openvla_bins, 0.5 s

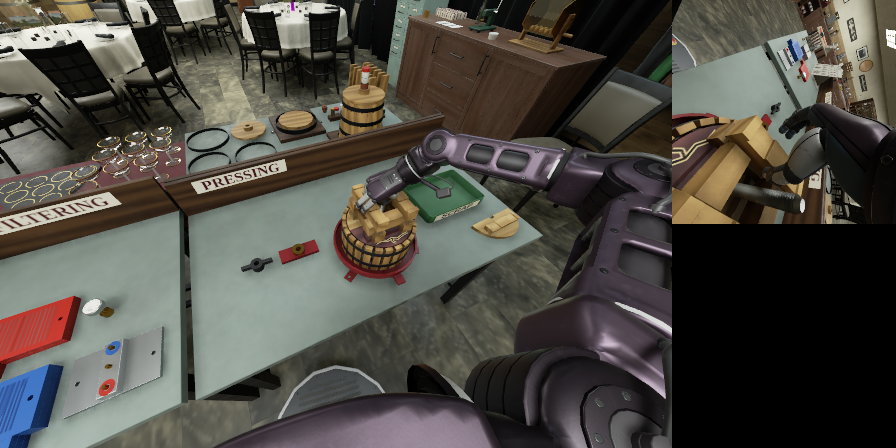R 97 -47 578, -14 34 93, -92 31 -25, 50, tips 13 8 104, 20 70 105, 6 70 105, -9 34 55, -18 33 50. Base. Head -14 52. Camera 1442, 0 -62 -78

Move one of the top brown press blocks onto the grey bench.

128 135 136 128 128 128 109 128 134 128 128 121 128 128 122 128 128 128 128 128 128 128 128 128 128 128 128
